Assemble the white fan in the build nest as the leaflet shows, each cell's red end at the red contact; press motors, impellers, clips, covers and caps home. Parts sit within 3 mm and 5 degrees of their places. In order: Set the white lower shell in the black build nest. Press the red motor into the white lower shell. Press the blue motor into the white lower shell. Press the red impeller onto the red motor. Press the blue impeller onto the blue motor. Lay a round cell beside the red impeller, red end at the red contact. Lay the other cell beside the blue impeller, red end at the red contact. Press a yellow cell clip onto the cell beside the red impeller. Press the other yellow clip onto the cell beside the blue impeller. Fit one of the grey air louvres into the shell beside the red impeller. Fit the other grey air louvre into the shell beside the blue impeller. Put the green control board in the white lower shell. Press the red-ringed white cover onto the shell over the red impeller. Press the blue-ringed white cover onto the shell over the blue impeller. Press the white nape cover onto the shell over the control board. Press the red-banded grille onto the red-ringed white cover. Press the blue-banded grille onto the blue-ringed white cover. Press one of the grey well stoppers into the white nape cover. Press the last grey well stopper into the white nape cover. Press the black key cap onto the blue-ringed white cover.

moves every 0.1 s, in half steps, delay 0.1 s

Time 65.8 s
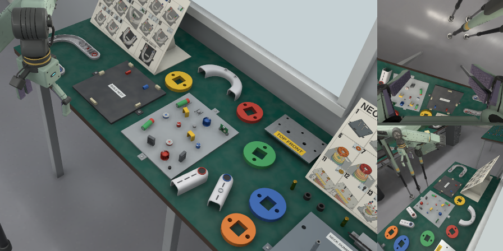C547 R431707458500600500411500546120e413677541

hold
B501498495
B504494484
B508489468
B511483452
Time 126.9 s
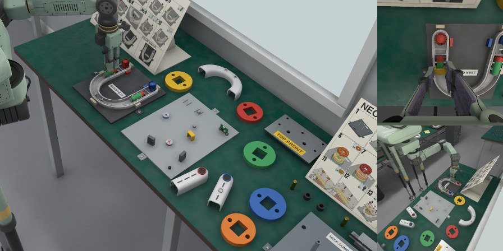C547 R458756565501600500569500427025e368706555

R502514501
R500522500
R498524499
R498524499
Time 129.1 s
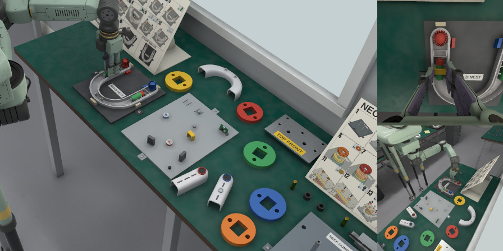C547 R458762565499600501568501427026e369710555

hold
hold
hold
R501476498
R510454491498502499500
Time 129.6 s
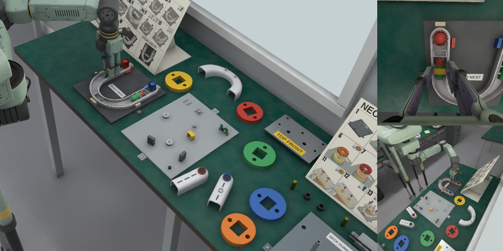C547 R458762565500600501568501427035e369710555

R539452463
R571466435500504500500
R589482415
R595492411500506500500
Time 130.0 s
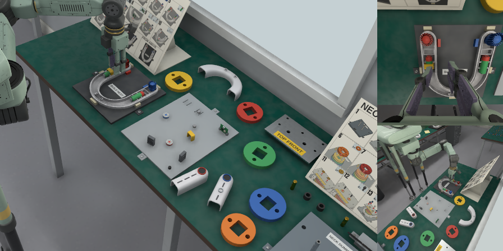C547 R466754558500600500567500426035e376704556

R596498407500506500500e607490512
R597500410501506498500
R595502409499506497500
R595500411498506499500
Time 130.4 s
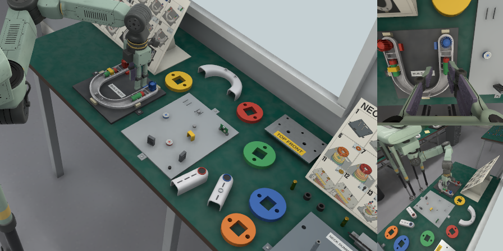C547 R483753541499600501565501424035e398701559

R595500411500506500500
R597500410501506498500
R595502411499506497500
R592502412499506497500
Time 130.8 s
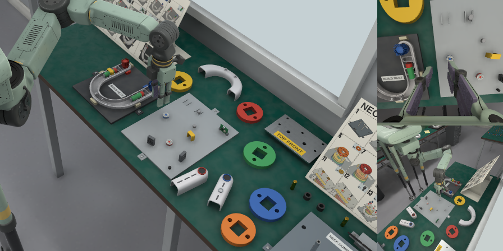C547 R506753520499600500561501421035e423698554

R595506411501506498500
R590514418501506498500e603514446
R570528436
R546540457
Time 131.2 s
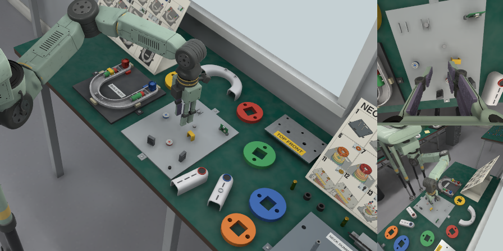C547 R525754501500600500557501418035e446699544

R521532482
R506516496
R499504502
R499502502500502500500
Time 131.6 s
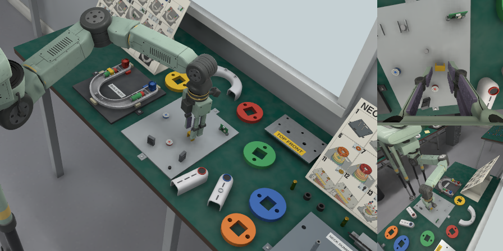C547 R532760495500600500557500418035e453702540

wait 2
R500500500
hold
R500506500
R500516500
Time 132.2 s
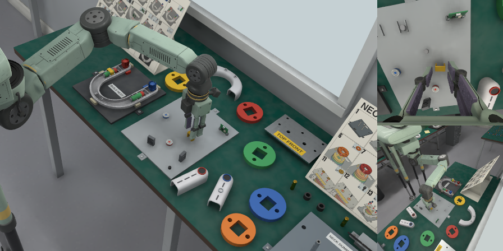C547 R532760496500600500556500417035e453702540

R500520500500502500500
R500518500
R500510500500500500480
R500504500500498500500
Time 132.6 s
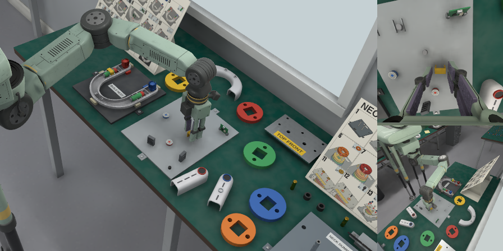C547 R532763496500600500556500417035e453704540

hold
hold
hold
hold
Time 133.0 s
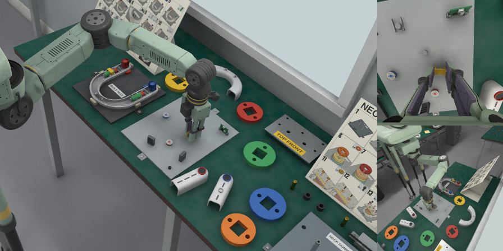C547 R532764496500600500556500417025e453704540

hold
R497474503500498500500
R487450512
R459442536500496500500
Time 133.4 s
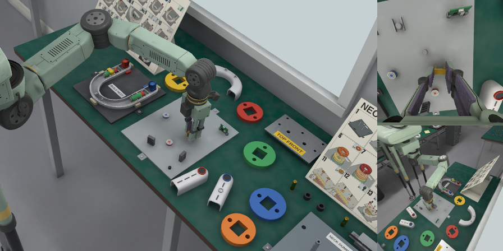C547 R531763496500600500557500418025e453703540

R428450561500492500500
R408468581500490500500
R402486586499492502500
R399498589499492502500
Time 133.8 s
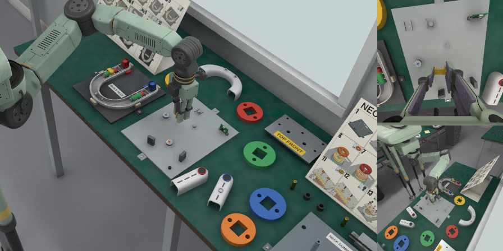C547 R518752507501600501561500420025e438698548

R399502589499490502500e380512541
R398504590499490502500
R402506586499492502500
R419516568499494502500
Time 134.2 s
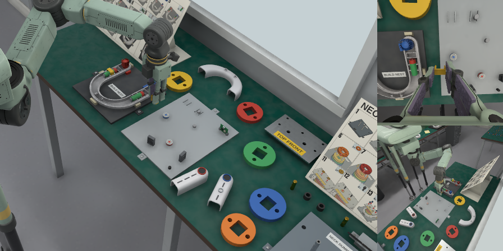C547 R497752526501600500566499425025e413699557

R442524549501496503500
R471522528501498503500
R490512511
hold
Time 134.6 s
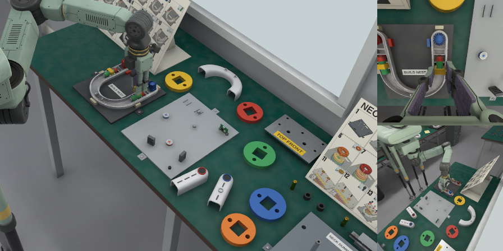C547 R485755536500600500568500427025e397702559

hold
hold
R501508498
R501514498
R500520500
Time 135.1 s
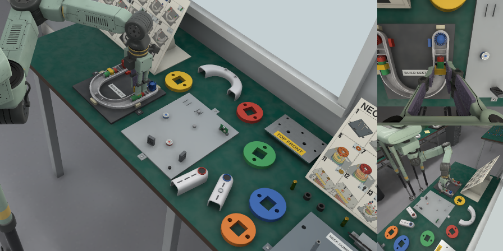C547 R484757537500600500568500427025e397702559

R500522500
R500524500
R500524500
R500526500
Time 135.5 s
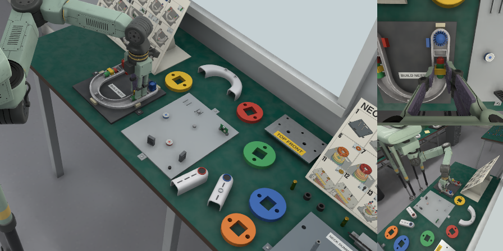C547 R485761537500600500568500427025e397704559

R500526500
R500528500
R500526500
R500518500
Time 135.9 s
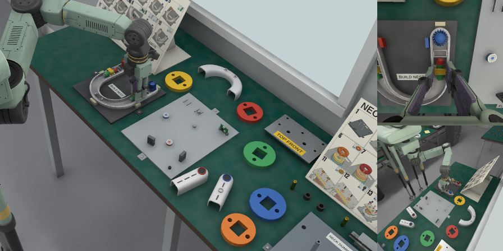C547 R485763536500600501568500427025e397705559

R500506500
R500500500
R500494500
R500492500
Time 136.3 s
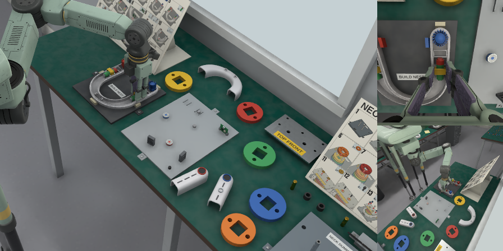C547 R485763536500600500568500427025e397705559

hold
hold
hold
R500502500
R500506500500500500510
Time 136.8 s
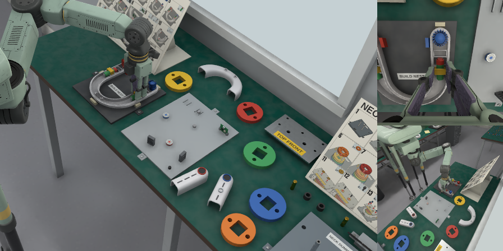C547 R485762536500600500568500427025e397704559

hold
hold
hold
hold
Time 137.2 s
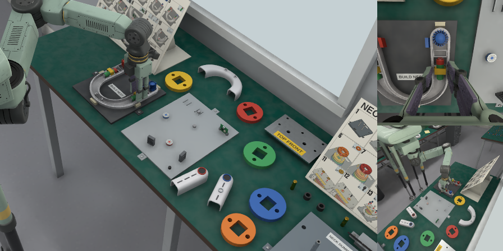C547 R485762536500600500568500427035e397705559

hold
R503476492500498500500
R506456477500496500500
R518456434500490500500
R529474393500484500500
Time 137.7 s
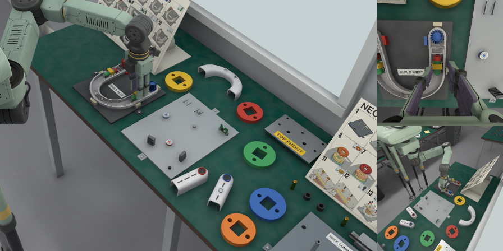C547 R485758534500600500569500428035e398702559

R538488369500480500500e587474485
R537498364499478502500
R537502364500478500500
R534506372500478500500
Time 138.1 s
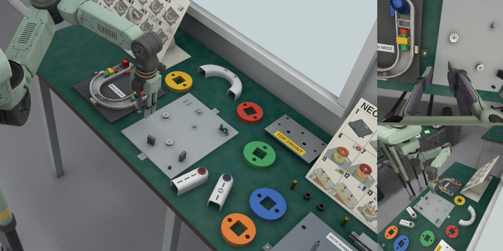C547 R493755506500600500579500439035e414696556

R529514391498482499500
R520522422498488499500
R511518459
R503512486
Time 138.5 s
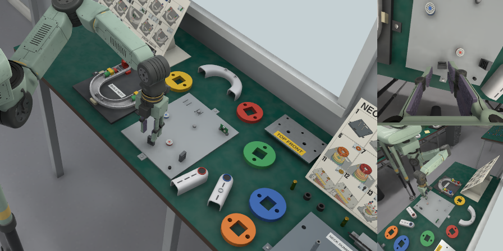C547 R498757487500600501585501448035e432691549

hold
hold
hold
R500510500
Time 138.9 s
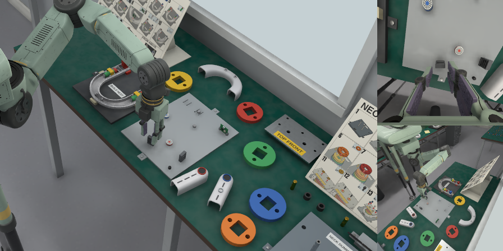C547 R498759485500600500586500449035e434692548

R500520500
R500522500
R500516500500500500484
hold
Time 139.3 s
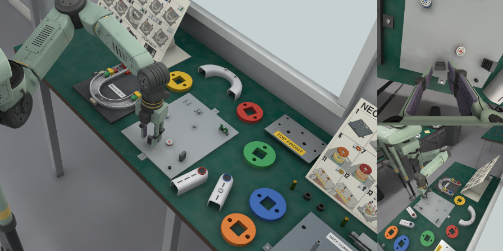C547 R498762485500600500586500448035e434693548

R502502501
R502500501500502500500
hold
R500500500500500500492
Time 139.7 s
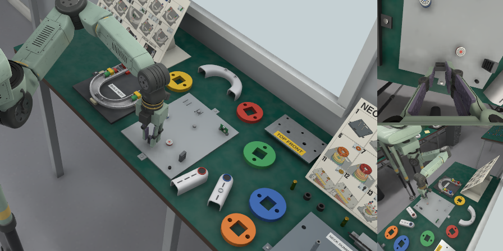C547 R499763485500600500585500448024e434694549

hold
R499496502
R498474506500502500500
R494448515e482488504
